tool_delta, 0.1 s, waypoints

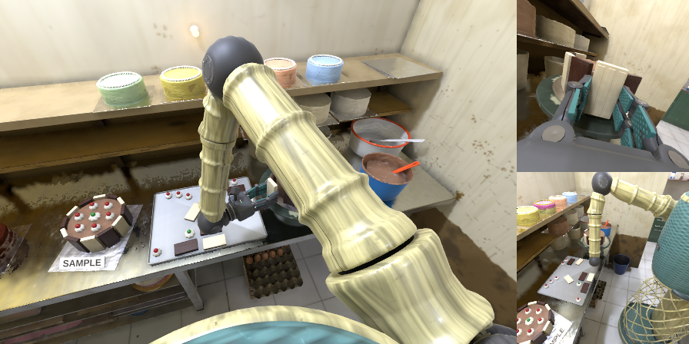R 39 622 548, 84 0 53, 53 0 -84, 46. Base. Camera 1640, 0 69 73, 100 0 0

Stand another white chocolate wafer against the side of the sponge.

R497500510500499500494 B500500500
